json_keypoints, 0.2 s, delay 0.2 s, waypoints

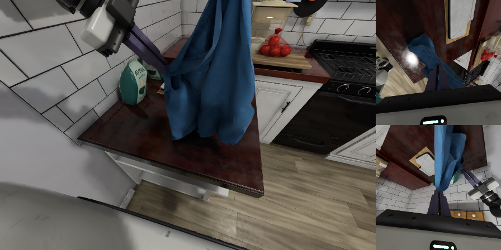R 498 14 1371, 54 52 -66, -69 72 0, 3. L 468 170 1171, 43 -44 -79, 87 -5 50, 5. Base. Head 14 49. Camera 146 19 1324, 64 16 -75, 25 -97 0
{"right": {"points": [432.6, -48.4, 1450.2, 505.7, 5.3, 1370.9, 489.9, 21.9, 1370.8]}, "left": {"points": [416.7, 222.8, 1265.6, 479.2, 169.4, 1177.3, 457.3, 170.7, 1164.7]}, "base": [0.0, 0.0, 0.000], "head": [0.248, 0.848]}

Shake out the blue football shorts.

{"right": {"points": [433.6, -47.8, 1461.9, 510.2, 5.2, 1385.4, 494.7, 22.6, 1385.4]}, "left": {"points": [417.0, 219.0, 1267.3, 479.2, 165.2, 1179.1, 458.0, 166.3, 1166.8]}, "head": [0.250, 0.846]}
